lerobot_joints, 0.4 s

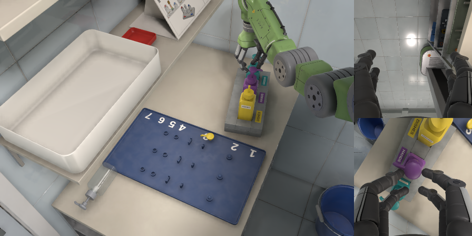R joints 45 51 7 45 120 146 32, 475 -596 1037, -13 10 -99, 71 70 -2, 30, tips 19 -23 147, 18 23 147, -18 17 145, -18 -16 145. L joints 23 -17 84 43 55 -142 123, 468 359 1044, 0 0 -100, 0 -100 0, 126, tips 18 74 147, 18 -74 147, -18 -74 147, -18 74 147. Torso joints 833. Base. Camera 189 321 1873, 37 -52 -77, -86 -51 -7
{"right_j1.pos": 45.0, "right_j2.pos": 51.1, "right_j3.pos": 7.0, "right_j4.pos": 44.7, "right_j5.pos": 120.3, "right_j6.pos": 146.2, "right_j7.pos": 31.6, "right_grip.pos": 24, "right_thumb_x.pos": 18.7, "right_thumb_y.pos": -22.5, "right_thumb_z.pos": 146.7, "right_index_x.pos": 18.4, "right_index_y.pos": 23.5, "right_index_z.pos": 146.9, "right_middle_x.pos": -18.4, "right_middle_y.pos": 17.3, "right_middle_z.pos": 145.1, "right_ring_x.pos": -18.4, "right_ring_y.pos": -16.0, "right_ring_z.pos": 145.3, "left_j1.pos": 22.8, "left_j2.pos": -17.3, "left_j3.pos": 84.2, "left_j4.pos": 43.1, "left_j5.pos": 55.4, "left_j6.pos": -142.0, "left_j7.pos": 122.6, "left_grip.pos": 100, "left_thumb_x.pos": 18.4, "left_thumb_y.pos": 74.0, "left_thumb_z.pos": 146.6, "left_index_x.pos": 18.4, "left_index_y.pos": -74.1, "left_index_z.pos": 146.5, "left_middle_x.pos": -18.4, "left_middle_y.pos": -74.1, "left_middle_z.pos": 146.5, "left_ring_x.pos": -18.4, "left_ring_y.pos": 74.1, "left_ring_z.pos": 146.5, "t1.pos": 832.5, "forward.pos": 0.0, "left.pos": 0.0, "turn_left.pos": 0.0}

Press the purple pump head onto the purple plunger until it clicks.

{"right_j1.pos": 45.0, "right_j2.pos": 51.1, "right_j3.pos": 7.0, "right_j4.pos": 44.7, "right_j5.pos": 120.3, "right_j6.pos": 146.2, "right_j7.pos": 31.6, "right_grip.pos": 28, "right_thumb_x.pos": 18.7, "right_thumb_y.pos": -25.4, "right_thumb_z.pos": 146.7, "right_index_x.pos": 18.4, "right_index_y.pos": 25.9, "right_index_z.pos": 146.9, "right_middle_x.pos": -18.4, "right_middle_y.pos": 24.3, "right_middle_z.pos": 146.2, "right_ring_x.pos": -18.4, "right_ring_y.pos": -24.5, "right_ring_z.pos": 146.3, "left_j1.pos": 22.8, "left_j2.pos": -17.3, "left_j3.pos": 84.2, "left_j4.pos": 43.1, "left_j5.pos": 55.4, "left_j6.pos": -142.0, "left_j7.pos": 122.6, "left_grip.pos": 100, "left_thumb_x.pos": 18.4, "left_thumb_y.pos": 74.0, "left_thumb_z.pos": 146.6, "left_index_x.pos": 18.4, "left_index_y.pos": -74.1, "left_index_z.pos": 146.5, "left_middle_x.pos": -18.4, "left_middle_y.pos": -74.1, "left_middle_z.pos": 146.5, "left_ring_x.pos": -18.4, "left_ring_y.pos": 74.1, "left_ring_z.pos": 146.5, "t1.pos": 832.5, "forward.pos": 0.0, "left.pos": 0.1, "turn_left.pos": 0.0}
